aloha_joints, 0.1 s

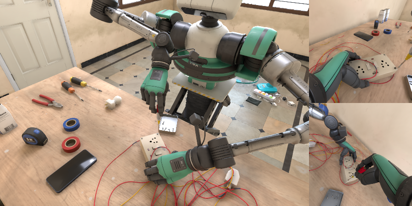R joints 127 34 -104 129 66 -65 88, 421 29 157, 10 10 -99, 94 31 13, 0, tips 23 41 122, 25 57 126, 4 49 122, -10 41 57, -19 34 62. L joints 81 59 -84 101 109 -40 9, 509 103 28, -27 -49 -83, -87 49 -1, 70, tips 16 -4 125, 22 -88 126, 4 -89 125, -12 -90 121, -28 -85 109. Torso joints 237. Camera 804 295 562, -62 -47 -63, -61 79 1
[1.405, 1.034, -1.469, 1.762, 1.896, -0.701, 0.156, 0.73, 0.016, -0.004, 0.125, 0.022, -0.088, 0.126, 0.004, -0.089, 0.125, -0.012, -0.090, 0.121, -0.028, -0.085, 0.109, 2.220, 0.589, -1.819, 2.245, 1.148, -1.137, 1.534, 0.00, 0.023, 0.041, 0.122, 0.025, 0.057, 0.126, 0.004, 0.049, 0.122, -0.010, 0.041, 0.057, -0.019, 0.034, 0.062, 0.237]

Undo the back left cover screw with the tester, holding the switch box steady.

[1.410, 1.032, -1.469, 1.761, 1.895, -0.708, 0.162, 0.57, 0.017, -0.040, 0.120, 0.021, -0.069, 0.125, 0.004, -0.077, 0.124, -0.012, -0.086, 0.122, -0.027, -0.085, 0.109, 2.263, 0.339, -1.806, 2.128, 1.252, -1.506, 2.004, 0.00, 0.018, 0.062, 0.112, 0.021, 0.040, 0.119, 0.006, 0.043, 0.118, -0.010, 0.041, 0.057, -0.018, 0.034, 0.062, 0.235]
